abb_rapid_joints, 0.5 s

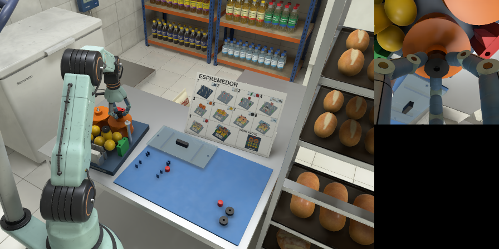R joints -29 31 86 -6 55 26, 470 266 148, 0 0 -100, 99 11 0, 28, tips 0 -22 146, 19 11 146, -19 10 146. Torso joints 221. Base. Camera -308 -531 1022, 65 37 -66, 50 -87 1
MoveAbsJ [-28.9,30.7,85.9,-5.9,54.7,25.5], vmax, fine, tool0;
g_MoveTo 27.6;
Set_thumb [0.0,-22.1,146.3];
Set_index [18.9,10.9,145.8];
Set_middle [-19.2,9.7,145.9];
Set_torso [220.6];
Set_base [0.0,0.0,0.0];

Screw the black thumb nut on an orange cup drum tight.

MoveAbsJ [-28.9,30.8,85.7,-5.8,54.7,88.6], vmax, fine, tool0;
g_MoveTo 12.1;
Set_thumb [0.0,-13.0,143.2];
Set_index [9.3,6.9,141.8];
Set_middle [-9.8,6.2,141.9];
